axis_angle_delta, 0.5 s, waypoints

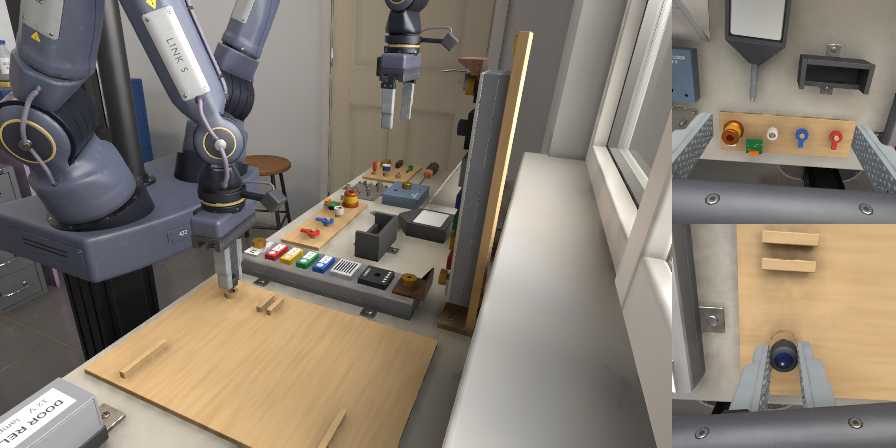R 322 -132 794, 0 0 -100, 15 -99 0, 21. L 461 245 1003, 0 0 -100, 0 -100 0, 110. Base. Camera 721 -601 1149, -38 83 -40, 90 43 3

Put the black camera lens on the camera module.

right position: 7.2 4.0 4.9; rotation: 0.01 -0.02 1.00 7.5; gripper: 1.6
left position: 0.0 0.0 0.0
base: 0.0 0.0 0.0
